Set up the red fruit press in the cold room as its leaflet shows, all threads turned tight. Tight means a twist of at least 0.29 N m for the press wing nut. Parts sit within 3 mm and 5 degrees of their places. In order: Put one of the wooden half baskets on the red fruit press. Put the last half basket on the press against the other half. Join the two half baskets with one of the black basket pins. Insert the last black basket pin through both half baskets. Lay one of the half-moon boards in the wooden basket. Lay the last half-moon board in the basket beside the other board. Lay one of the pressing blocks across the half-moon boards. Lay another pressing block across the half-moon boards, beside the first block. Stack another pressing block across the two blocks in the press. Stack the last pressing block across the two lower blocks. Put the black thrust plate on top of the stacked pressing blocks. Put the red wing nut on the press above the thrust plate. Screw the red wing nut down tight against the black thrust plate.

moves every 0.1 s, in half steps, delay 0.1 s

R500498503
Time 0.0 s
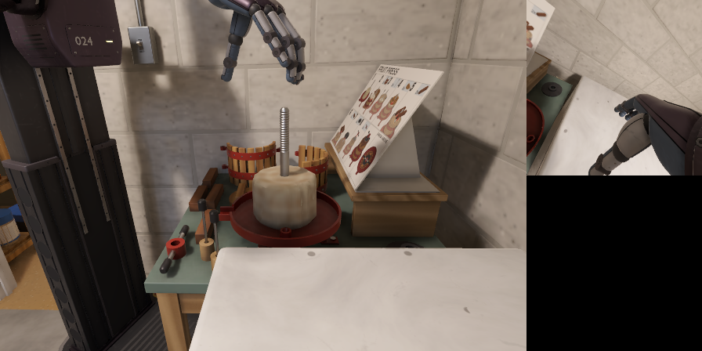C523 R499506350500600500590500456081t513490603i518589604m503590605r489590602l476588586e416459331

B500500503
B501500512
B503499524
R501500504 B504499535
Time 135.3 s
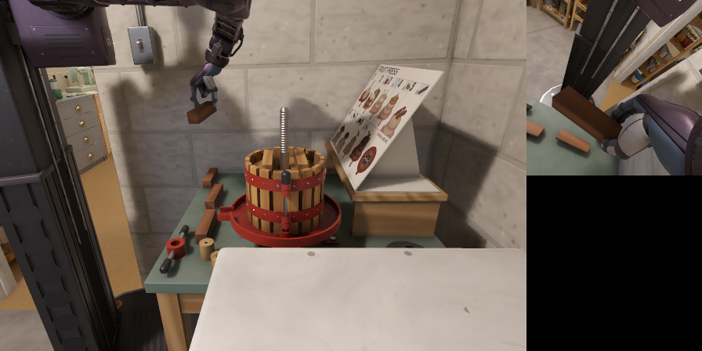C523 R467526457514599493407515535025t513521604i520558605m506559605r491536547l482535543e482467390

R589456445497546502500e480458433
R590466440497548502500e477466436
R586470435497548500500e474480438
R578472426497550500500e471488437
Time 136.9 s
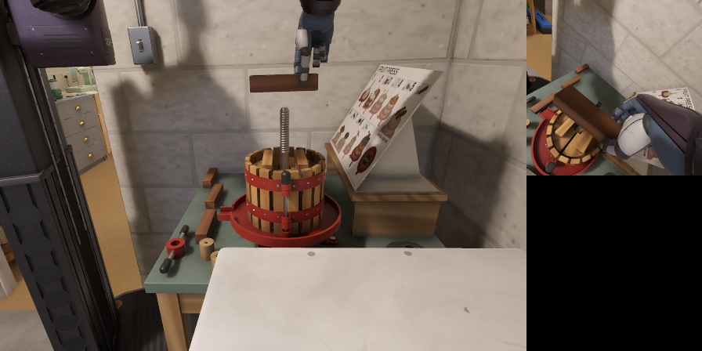C523 R519518393492599485505515599025t513521604i520559606m506559605r491536547l482535543e463461354

R497582502e509530506
R497580502500500500500e510530510
R497570502
R497556502
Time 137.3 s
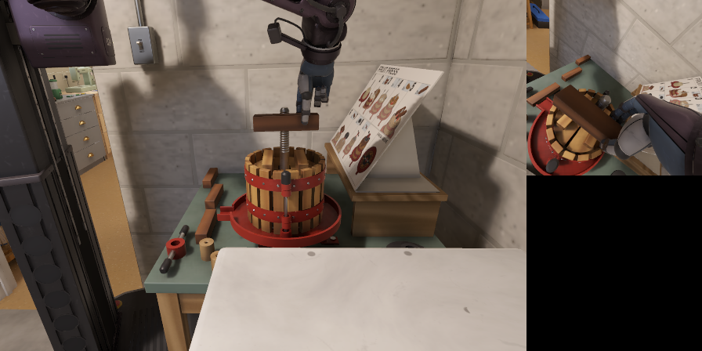C523 R519533393492599486505515599025t513521604i520559606m506559605r491536547l482535543e465467356

R497534502
hold
hold
hold
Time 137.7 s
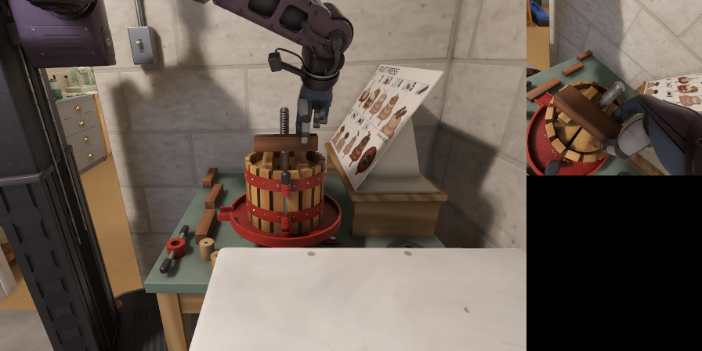C523 R519539393492599486505515599025t513521604i520559606m506559605r491536547l482535543e466470356

hold
R498512504503498500500
R496526508504496499500
R496530508504496499500
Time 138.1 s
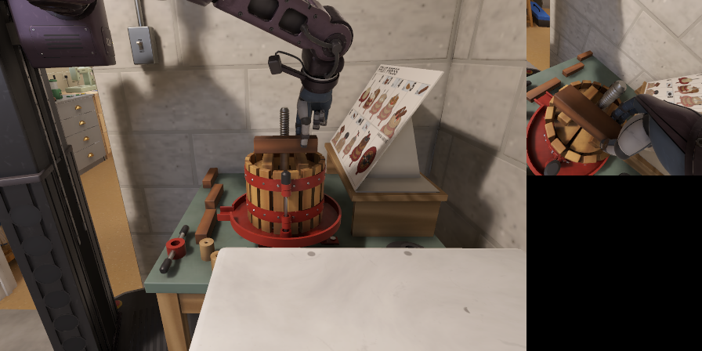C523 R519542394492599487504513599025t513521604i520559606m506559605r491536547l482535543e466471357

R497524502
R498514501
hold
hold
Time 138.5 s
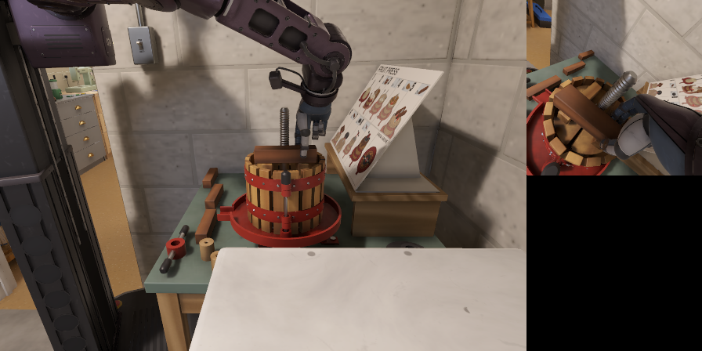C523 R519546394492599488503512599025t514521604i520559606m506558605r491536547l482535543e467473358

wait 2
Rt501514496i499492498m499493498
Rt500501500i500499500m500499500
Rt500498500i500502500m500502500
Rt500496500i500504500m500504500
Rt500495500i500506500m500506500r500500501l500500501
